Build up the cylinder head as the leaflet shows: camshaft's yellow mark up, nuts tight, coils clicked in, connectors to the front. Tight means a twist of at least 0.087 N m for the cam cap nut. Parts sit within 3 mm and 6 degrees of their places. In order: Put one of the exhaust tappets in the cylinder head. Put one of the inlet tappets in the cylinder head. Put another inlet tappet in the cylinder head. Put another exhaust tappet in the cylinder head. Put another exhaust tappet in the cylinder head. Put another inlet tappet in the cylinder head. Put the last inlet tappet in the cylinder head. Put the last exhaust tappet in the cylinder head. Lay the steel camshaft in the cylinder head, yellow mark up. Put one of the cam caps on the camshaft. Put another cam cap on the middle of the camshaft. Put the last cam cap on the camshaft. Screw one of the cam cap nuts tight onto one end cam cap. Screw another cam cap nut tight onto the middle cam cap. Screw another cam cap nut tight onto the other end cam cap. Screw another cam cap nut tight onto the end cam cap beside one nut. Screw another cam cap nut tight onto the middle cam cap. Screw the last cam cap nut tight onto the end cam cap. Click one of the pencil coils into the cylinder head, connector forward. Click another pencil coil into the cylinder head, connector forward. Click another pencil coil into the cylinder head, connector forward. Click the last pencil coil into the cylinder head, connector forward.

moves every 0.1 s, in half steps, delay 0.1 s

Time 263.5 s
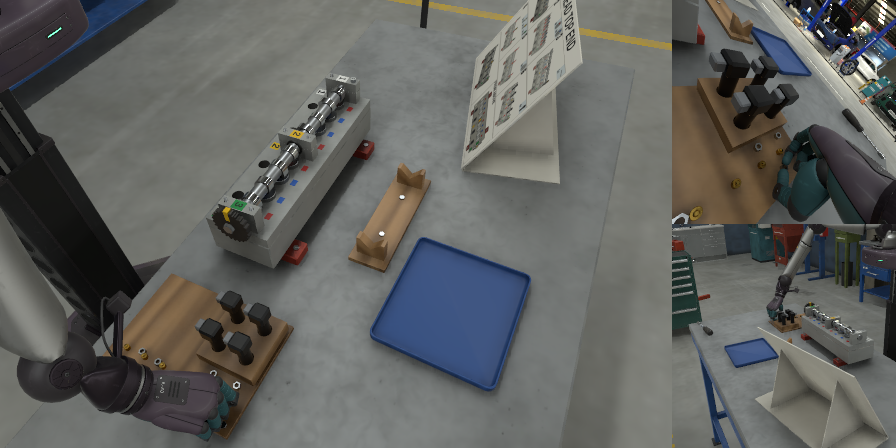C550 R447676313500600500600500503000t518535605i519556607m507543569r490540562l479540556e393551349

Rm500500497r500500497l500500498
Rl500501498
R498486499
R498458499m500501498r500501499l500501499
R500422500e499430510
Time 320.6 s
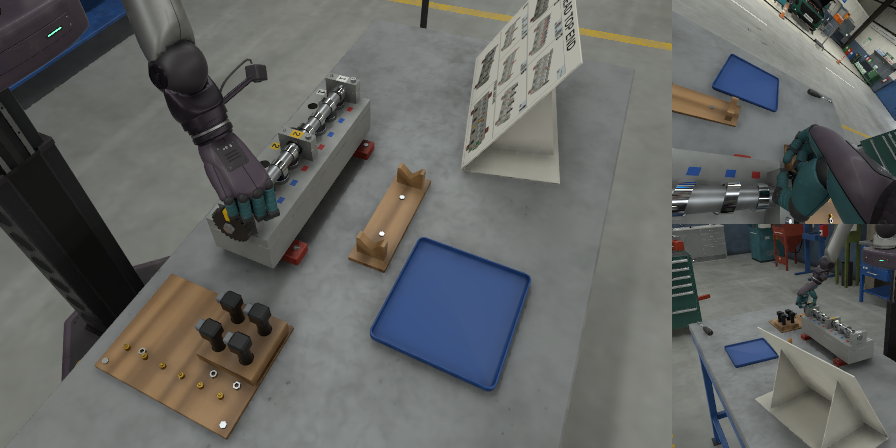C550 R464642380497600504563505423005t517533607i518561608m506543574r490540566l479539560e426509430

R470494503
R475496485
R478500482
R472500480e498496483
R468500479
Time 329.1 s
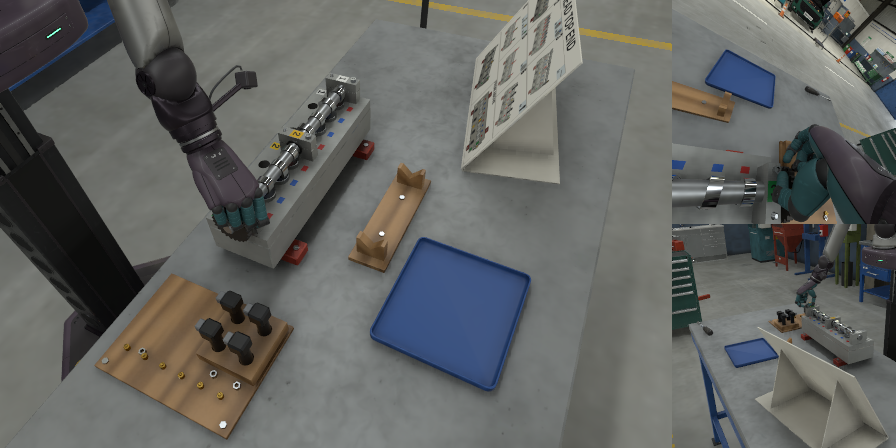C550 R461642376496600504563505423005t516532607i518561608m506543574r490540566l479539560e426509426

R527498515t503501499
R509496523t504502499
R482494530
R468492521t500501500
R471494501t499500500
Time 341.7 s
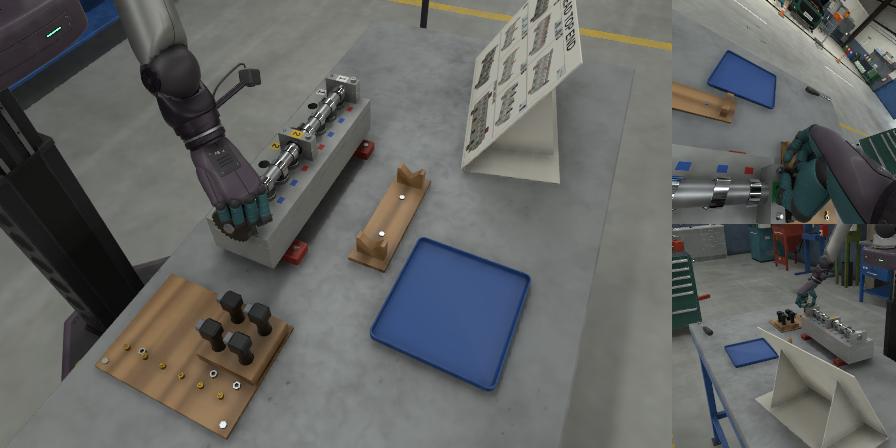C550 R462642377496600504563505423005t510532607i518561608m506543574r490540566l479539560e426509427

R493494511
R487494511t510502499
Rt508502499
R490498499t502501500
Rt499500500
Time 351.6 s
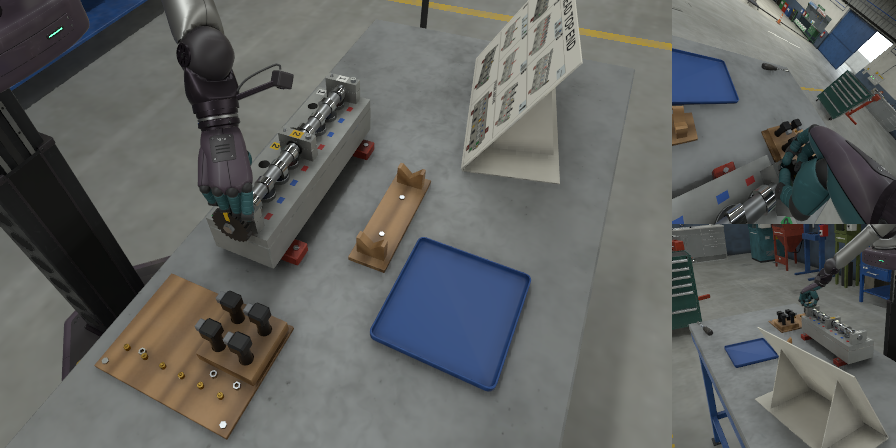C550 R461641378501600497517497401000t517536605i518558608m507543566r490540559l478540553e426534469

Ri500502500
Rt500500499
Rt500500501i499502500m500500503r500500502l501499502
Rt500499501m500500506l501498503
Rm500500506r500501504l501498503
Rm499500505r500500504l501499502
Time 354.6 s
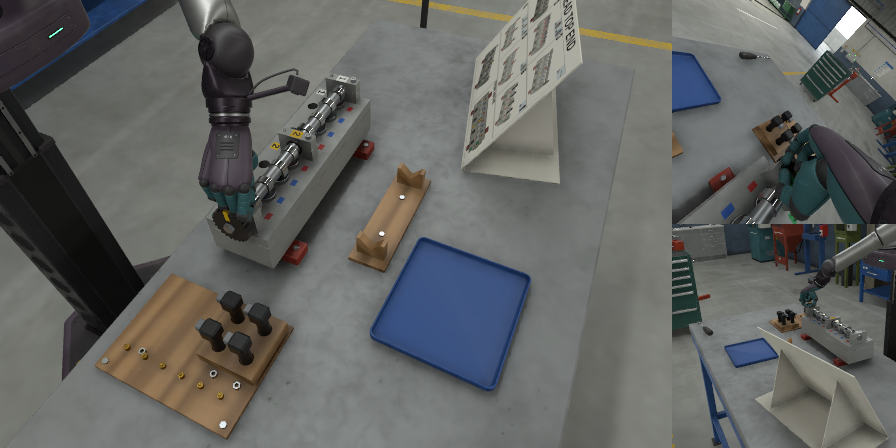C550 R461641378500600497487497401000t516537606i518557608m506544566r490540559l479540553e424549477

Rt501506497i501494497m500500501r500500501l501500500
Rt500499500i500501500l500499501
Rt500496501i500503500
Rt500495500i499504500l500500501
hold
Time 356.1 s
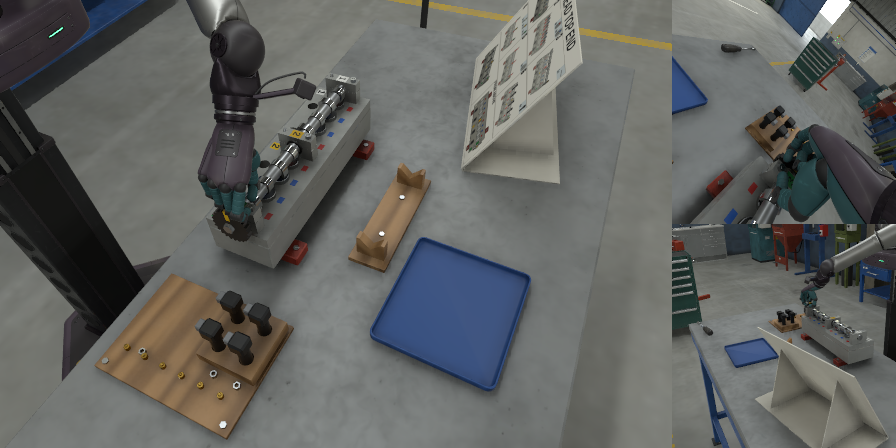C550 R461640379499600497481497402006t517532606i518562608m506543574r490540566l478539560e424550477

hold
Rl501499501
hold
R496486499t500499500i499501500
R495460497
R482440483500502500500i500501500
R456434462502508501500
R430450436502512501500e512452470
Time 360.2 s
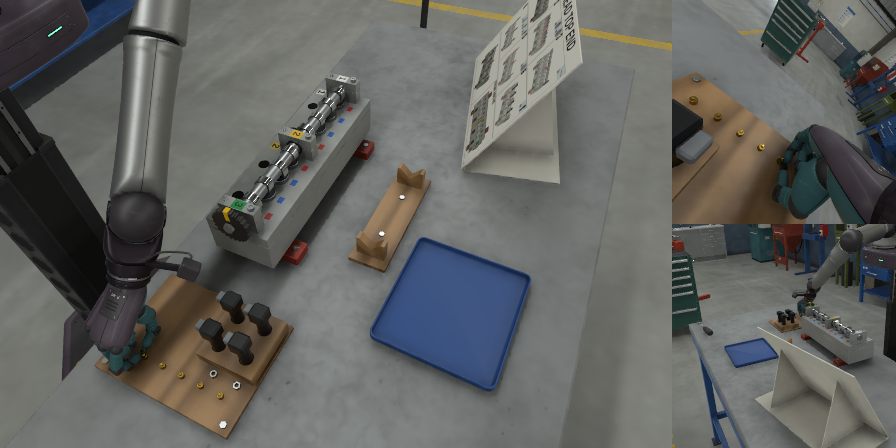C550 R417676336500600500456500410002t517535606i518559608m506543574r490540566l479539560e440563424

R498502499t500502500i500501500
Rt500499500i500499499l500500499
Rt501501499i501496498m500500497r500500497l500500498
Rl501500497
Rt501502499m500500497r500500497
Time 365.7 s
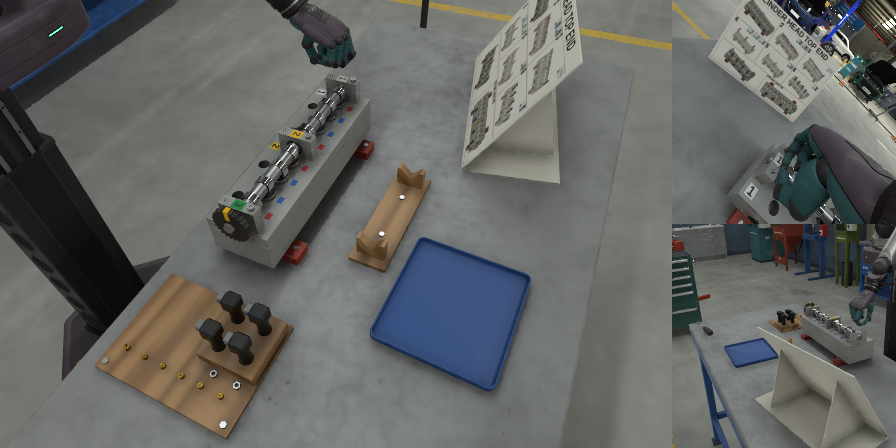C550 R493638467500600500596500474000t517535606i518556608m507544567r490542560l478540554e407521486

hold
hold
R499500498
R499504496
R499510496
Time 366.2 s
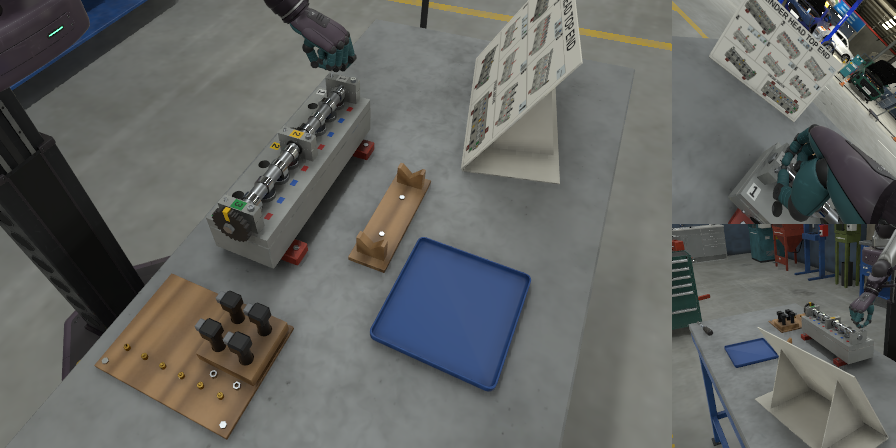C550 R493638467500600500596500474000t517535606i518556608m507544567r490542560l478540554e407521486

R497512495
R497512497
R496510499
R498508499
R498510499
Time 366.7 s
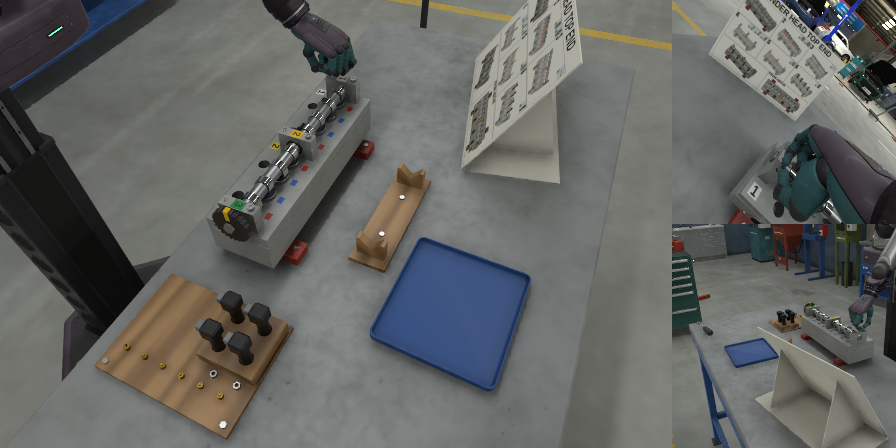C550 R493640467501600500596499474000t517535605i519556608m507544567r490542560l478540554e408523485

hold
Rt501502500i501497498
Rt501503500i501496498
Rm500500499r500500499l501500499
Rm500500498r500501498
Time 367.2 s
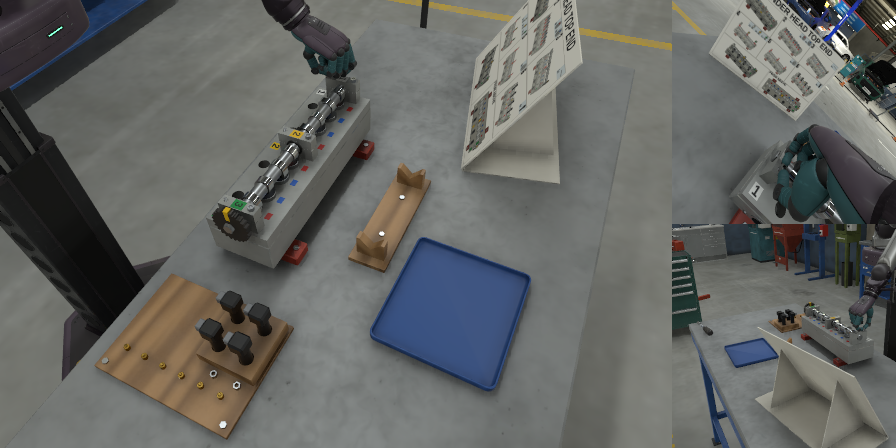C550 R493641467501600500596499474000t517534606i519555607m507544566r490542559l479540554e409523485

Rt501504499l500501498
Rt500502499i500498499r500500499l500500499
Rt500500499i500499500m500500501r500499501l500500501
Rt500498500i500502500
Rt500496501i500503500
Rt500497500m500500501
hold
Rt500502500i499503501m500500503r500500502l500499502
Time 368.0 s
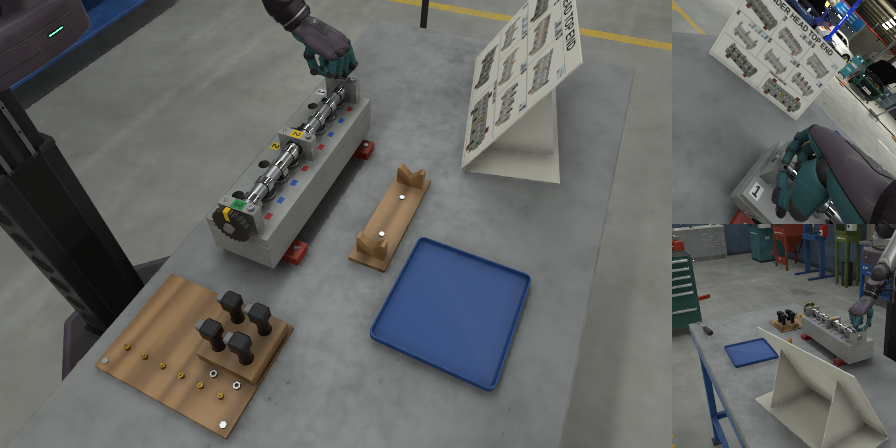C550 R493642467500600500596500474005t517531606i519558607m507544567r490541560l479541554e409523485

Rm500500505r500498503l500498503
R492498508501500498500m500500505r500498503
R483498527498500493500m500500502r500499503l501499502
R478498527498500491500m500500502l501500502
R485498511r500500502
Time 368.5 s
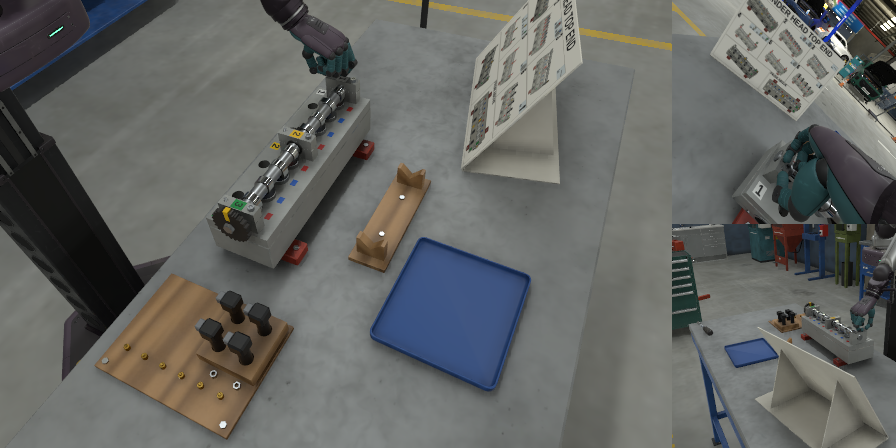C550 R492642470503600499596497474005t517533606i518561608m507544572r491540564l479539558e405524489

R491496485499500496500r500500502
R494498474r500501501l500500501
R492500469
R484500465
R493498469i500497498
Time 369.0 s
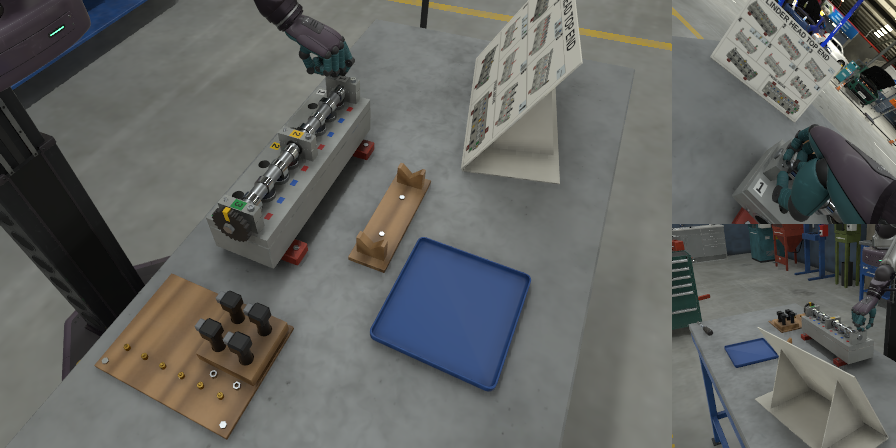C550 R490641465505600499596495474005t517533606i518563609m507544573r491540565l479539559e408521484

R518498478
R535498493
R527500507m500500501
R512498518i500500501r499500501
R502498523t501500500
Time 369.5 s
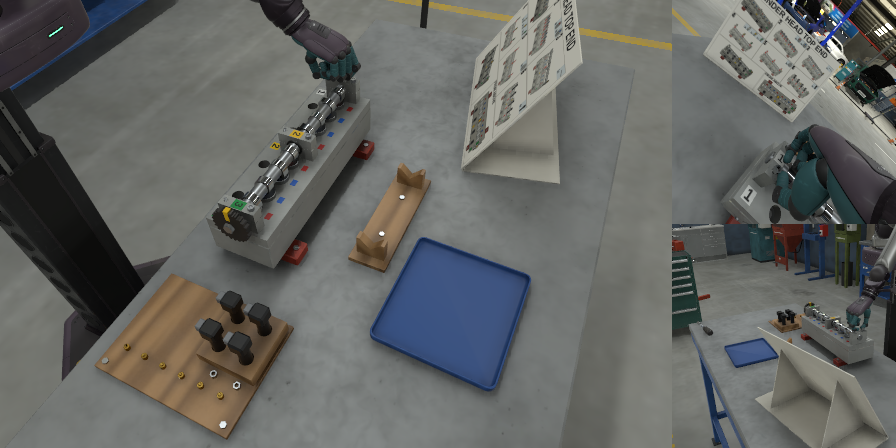C550 R495641465505600499596495474005t516532607i518560607m507544574r490540565l479539559e410523484

R505498528i500501501
R513498530
R503498530t505502499
R481498526
R461500506
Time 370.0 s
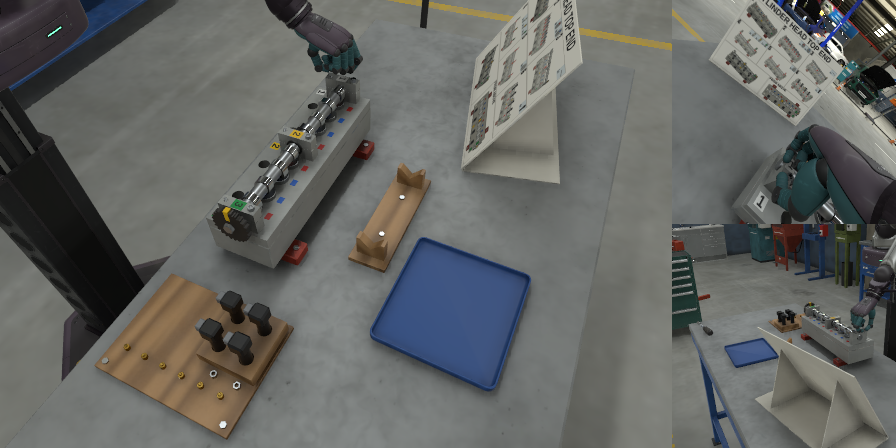C550 R494642471505600499596495474004t519533606i518561608m507544574r490540566l479539559e406527489

R468496490t499500500
R481496477
R492498473
R489500470
R484500467
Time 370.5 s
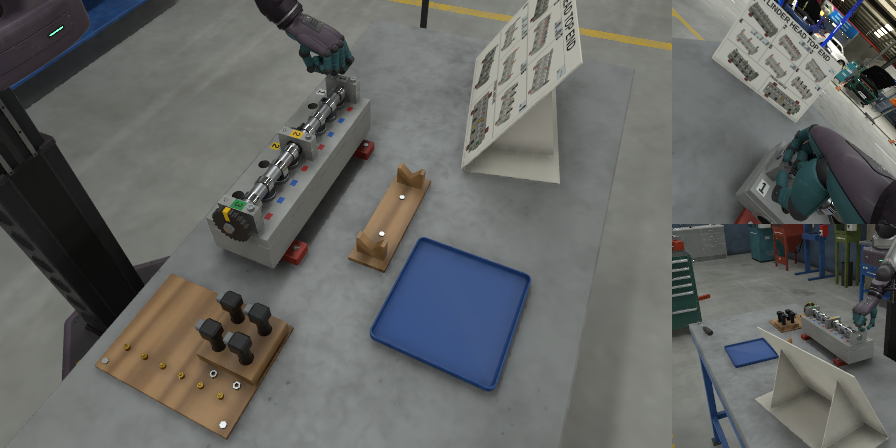C550 R491641468505600499596495474006t518533607i518564609m507544574r490540566l479539559e407522486

R493498471i500497499
R520498478i500496498
R535498491i500498499
R528500505i499500500
R512500518i500501500
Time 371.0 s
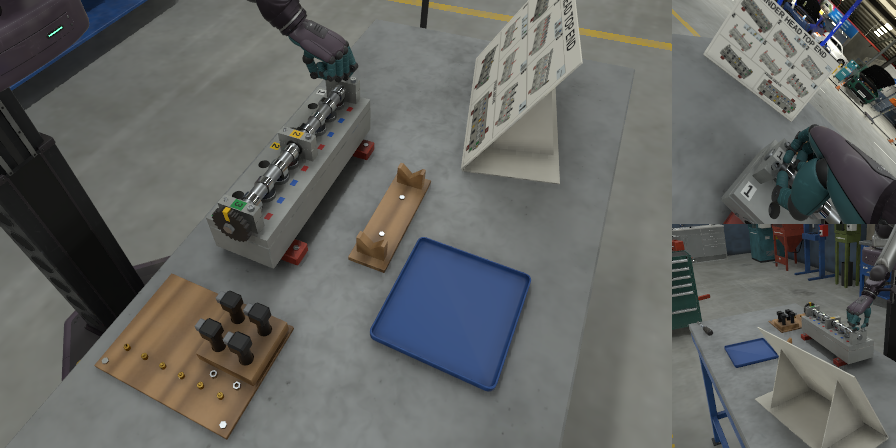C550 R494641464504600499596495474004t517533607i518560607m507544574r490540566l479539559e411522483

R504498526
R507498529i500501501
R512498532t503501499
R503498530t505502499
R480498528
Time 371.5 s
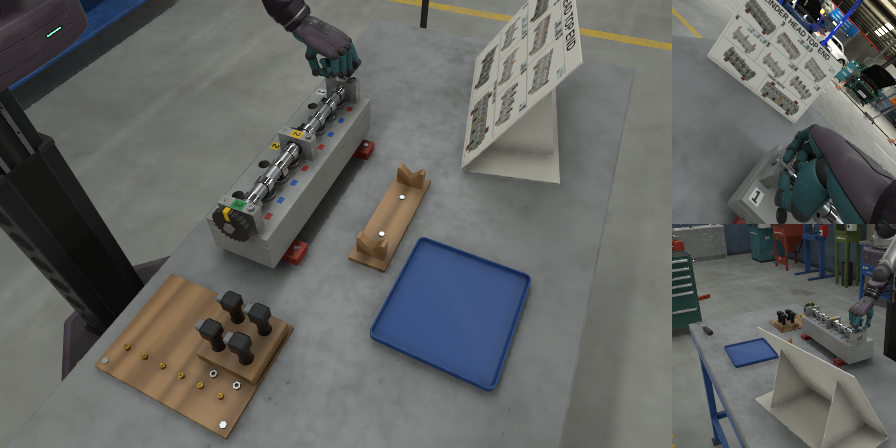C550 R495641470505600499596495474005t518532607i518561608m507544574r490540566l479539559e407526488

R463500507t503502499
R468496490t500500499
R481496477t499500500
R492498473
R489500470
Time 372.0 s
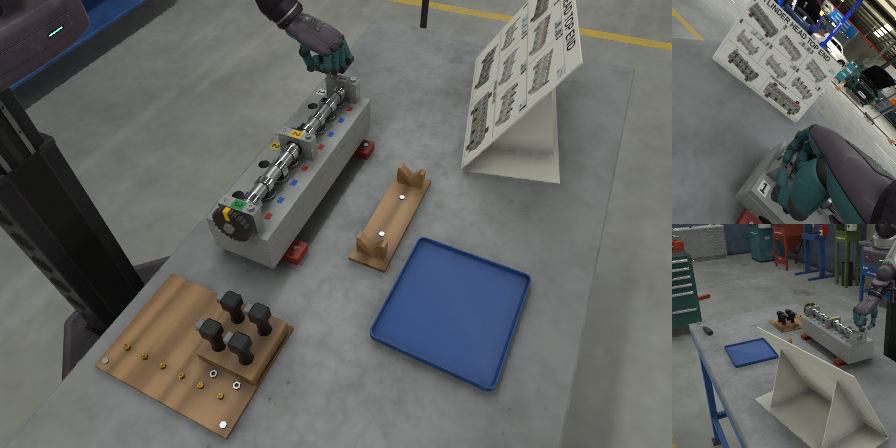C550 R491641468505600499596495474005t518533606i518563609m507544574r490540566l479539559e406523487

R484500467i500498499
R492498473
R520498478i500496498
R535498493i500499499
R528500505
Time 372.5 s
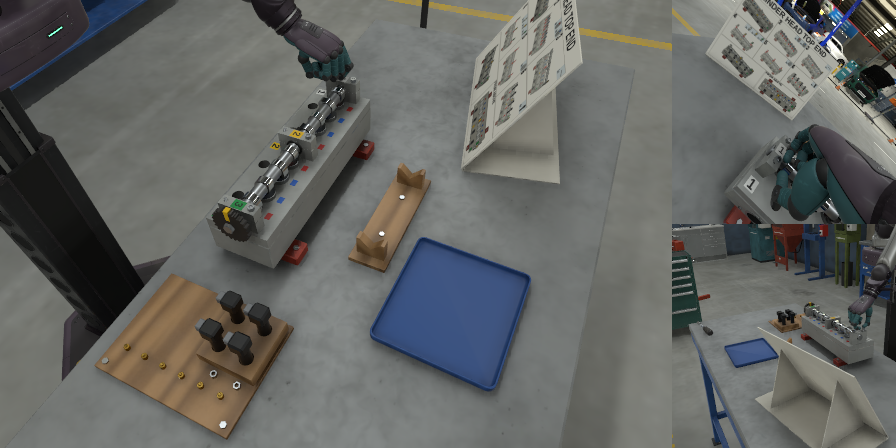C550 R493641464505600499596495474004t518533606i518560607m507544574r490540566l479539559e410522482

R512500518i500501500
R504498526i500501501
R507498529
R512498532
R507496520t505501499
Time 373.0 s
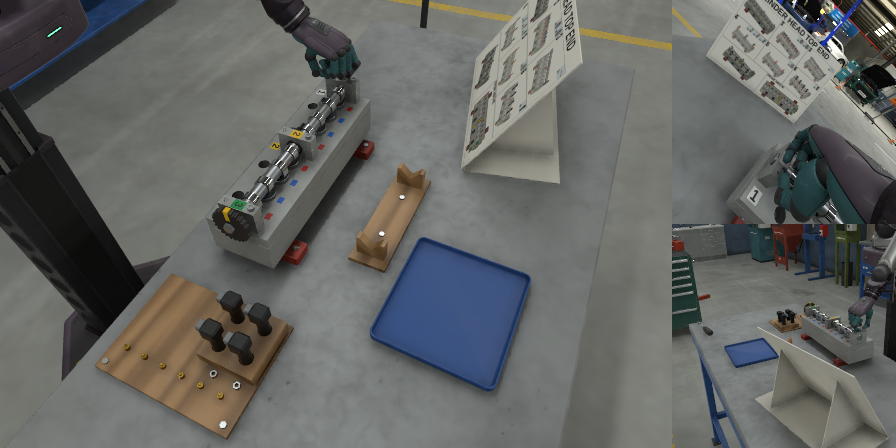C550 R495641468504600499596496474006t515531608i518561608m507544574r490540566l479539559e408525487

R493496502
R478498482t503502498
Rt500501500
Rt499500500
hold
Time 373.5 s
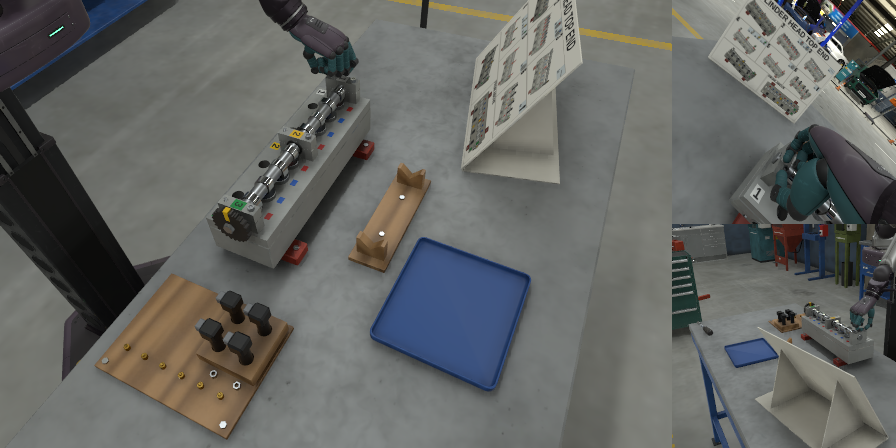C550 R493641467505600499596495474004t519533606i518561608m507544574r490540566l479539559e408523486

Rt499500500
hold
R496498501
R488498515
R481500526
R483500518
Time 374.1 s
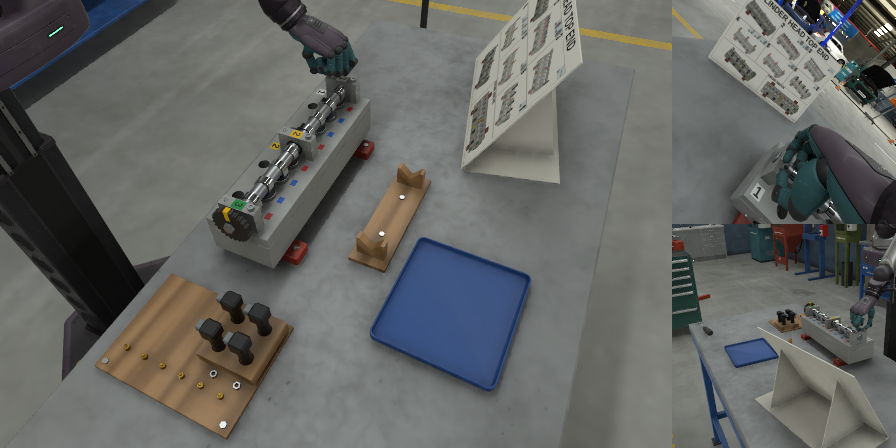C550 R492641469505600499596495474005t518533606i518561608m507544574r490540566l479539559e406524488

R488500497
R493498478
R493498471
R488500466
R487500462
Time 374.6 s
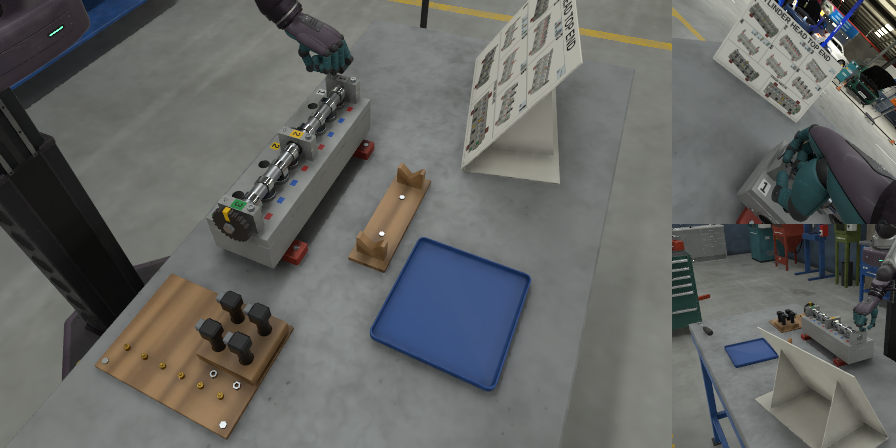C550 R491641470505600499597495475004t518533606i519561608m507544574r490540566l479539559e407522486

R505500458
R526500455
R528500464i498501500
R519496476i498505502
R507498506i498503501
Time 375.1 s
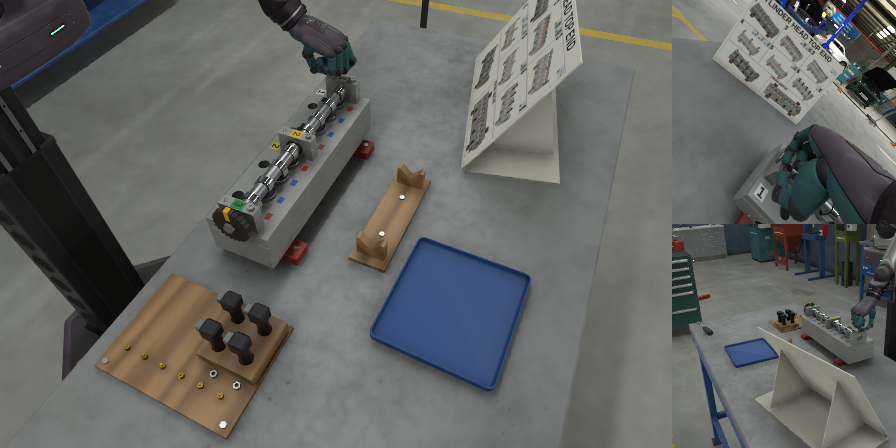C550 R494642465504600498596495474005t518532606i518560607m507544574r490540566l479539559e410522483

R507498529i500501500
R508500533
R508500533e478532536
R492498531t505501499i500499500e473518532
R472498522t506502499
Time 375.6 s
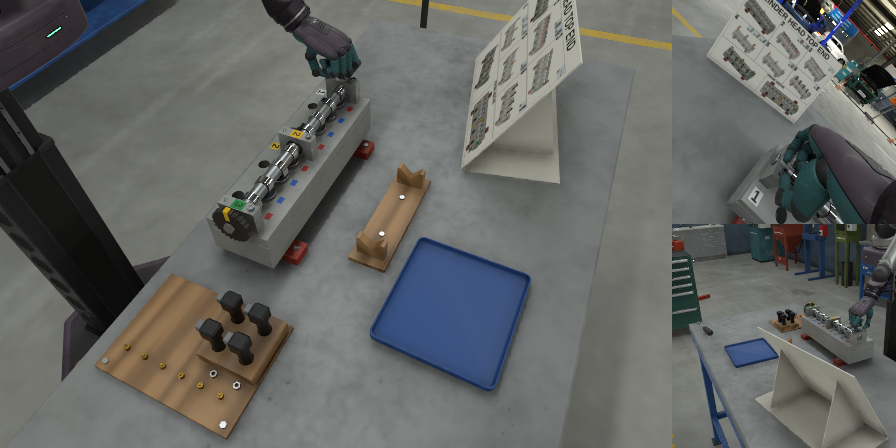C550 R495641469505600499596495474006t516531607i518562608m507544574r490540566l479539559e406527489

R463500499t502501499
R473496483t499500500
R489498472
R493498471
R488500466
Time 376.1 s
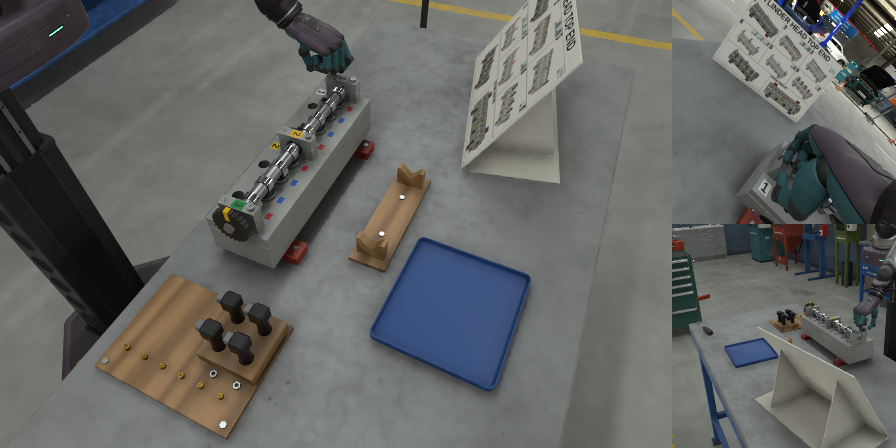C550 R491641470505600499596495474005t518533606i518561608m507544574r490540566l479539559e406523487

R485500461i499500500
R503500457
R524500457
R526500463
R519496476i498504502
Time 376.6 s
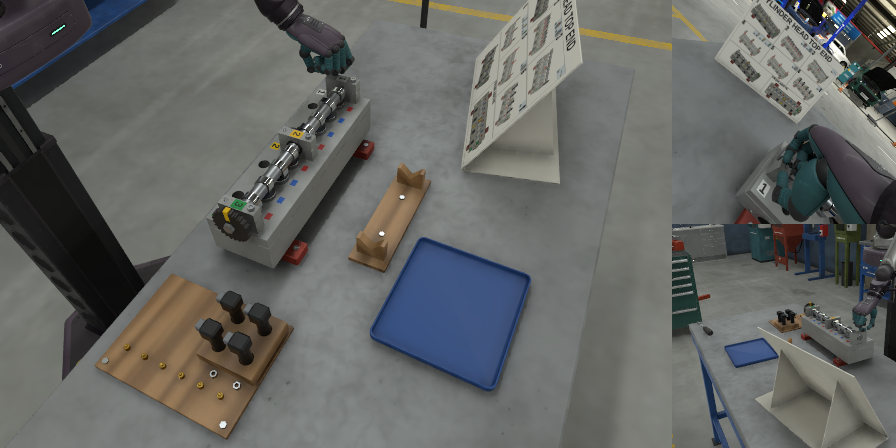C550 R493641468505600499597495475004t517533606i519559607m507544574r490540566l479539559e410522483

R508498517
R505500530
R506500533i500499500
R508500531t503501500i500499500
R492498529t505501499
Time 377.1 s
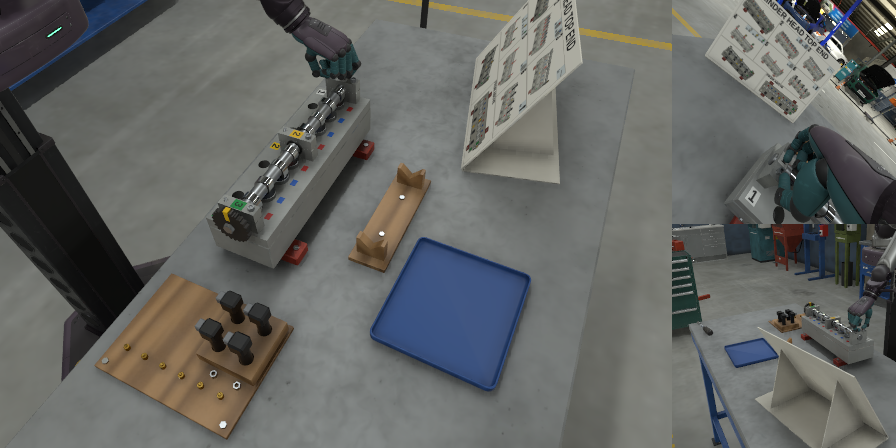C550 R494642467504600499596496474006t513531607i518561608m507544574r490540566l479539559e407526488

R471498517t505503499
R461500498t502501499
R473496483t499500500
R488498474
R493498471
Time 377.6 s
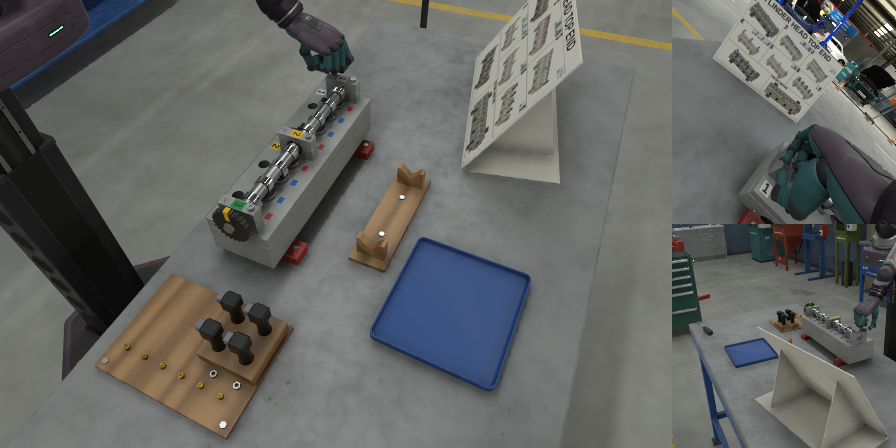C550 R491641470505600499596495474004t518533606i518561608m507544574r490540566l479539559e406523488

R488500468
R485498461
R503498457i499500500
R524500455
R528500464
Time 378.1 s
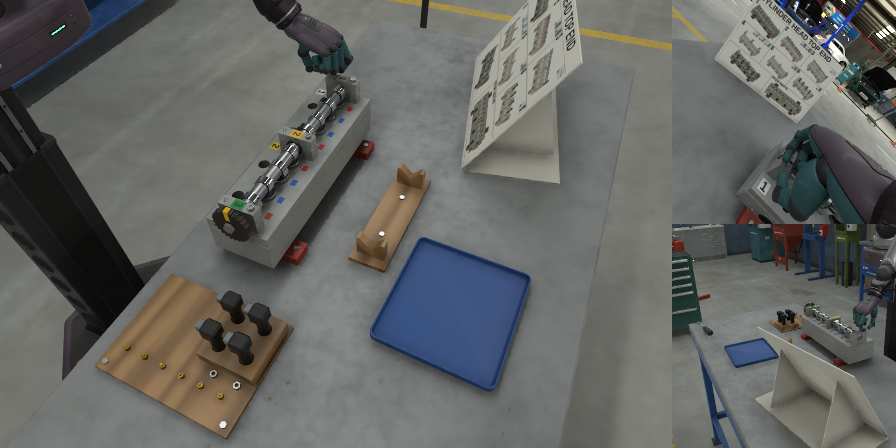C550 R492642469505600499597495476003t517533606i519558607m507544574r490540566l479539559e409521483

R519498476i498504501
R507498512
R505500528
R508500533
R508498531t503501499
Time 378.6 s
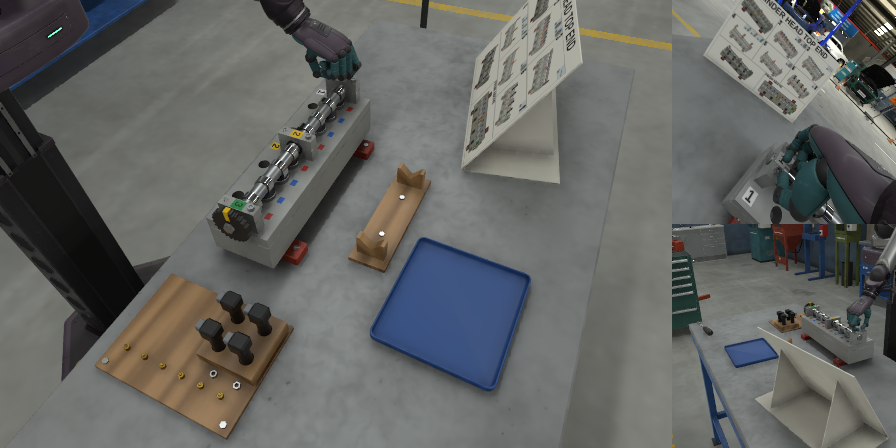C550 R495641466504600499596495473005t514532607i518562608m507544574r490540566l479539559e408525486

R492496529t505501499
R472498520t506502498i500499500
R463500499t502501499
R475498483t499500500
R488498474
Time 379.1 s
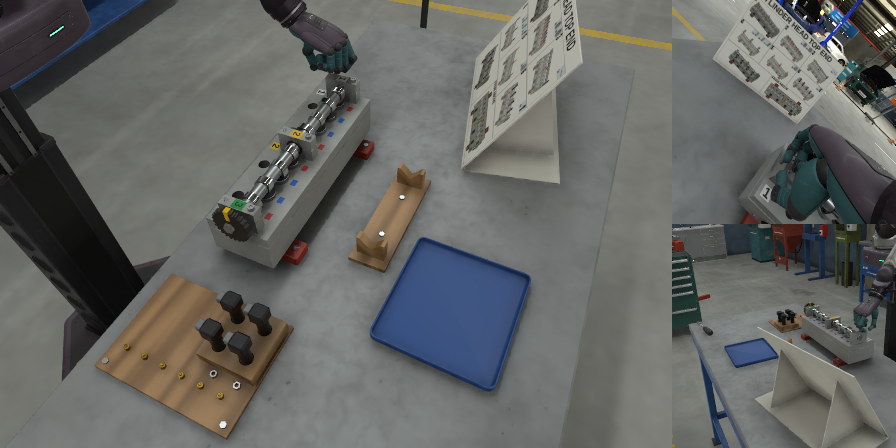C550 R491641471505600499596495474004t519533606i518561608m507544574r490540566l479539559e405524489

R493498471
R486500467
R482500464
R495498472i499500500
R509498482
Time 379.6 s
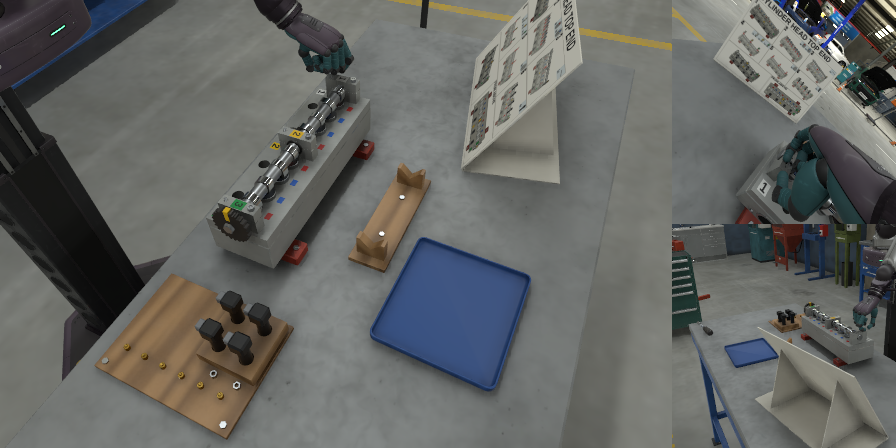C550 R491641470505600499597495475005t517533606i519562608m507544574r490540566l479539559e408520485

R512498485
hold
hold
hold
hold
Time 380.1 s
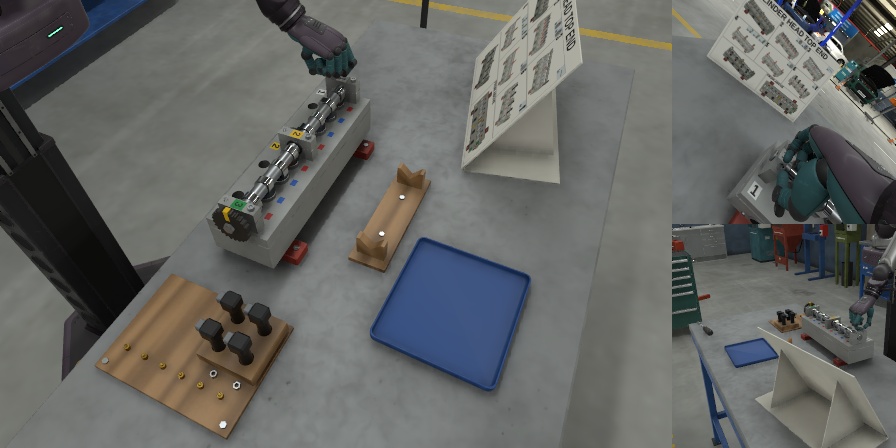C550 R493641467505600499596495474005t517533606i518561608m507544574r490540566l479539559e408523486

hold
hold
R506500483
R513500474
R511500482
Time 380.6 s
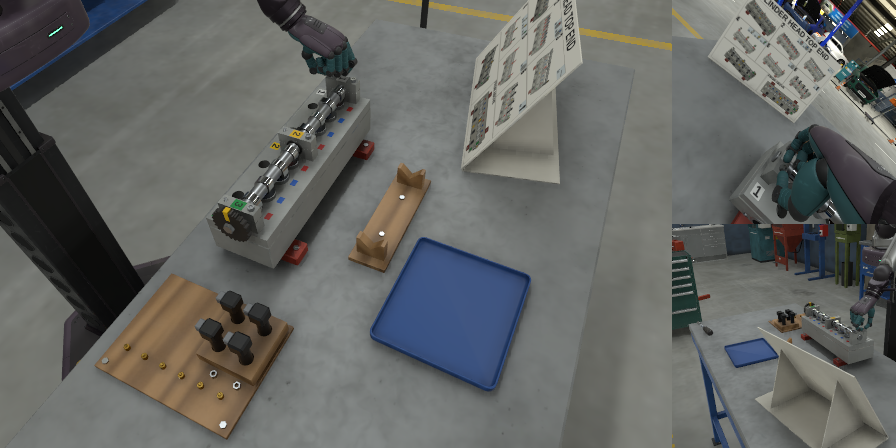C550 R493641466505600499596495474005t517533606i518561608m507544574r490540566l479539559e409523484

R505500503
R501498519
R504498526t501501500
R509498529t503501500
R511498530
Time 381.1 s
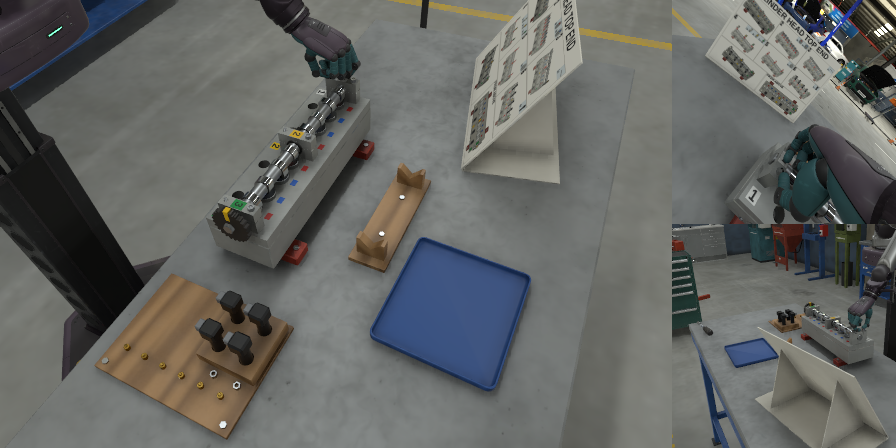C550 R494641468504600499596495474007t515531607i518561608m507544574r490540566l479539559e408525487

R492498525t504503498
R465500516
R461496498t500501500
R475496485t499499500
R488498474
